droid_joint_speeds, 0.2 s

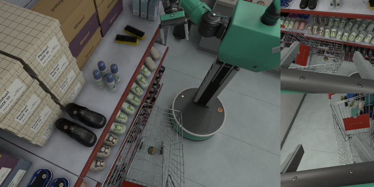R joints 85 127 -48 140 -45 55 6, 320 -382 1464, 71 45 -54, 35 -89 -28, 100. L joints 97 26 -35 121 -81 89 13, 385 13 1597, 28 -76 -58, -95 -14 -27, 110. Torso joints 842. Camera 980 -288 2141, -43 -17 -89, -39 92 1

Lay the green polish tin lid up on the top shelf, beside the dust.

[-0.30, -0.53, -0.53, -0.11, -0.11, -0.67, -0.05, 0.09, 0.01, -0.01, 0.00, -0.01, 0.00, 0.00, 0.00, 0.00, -0.004]
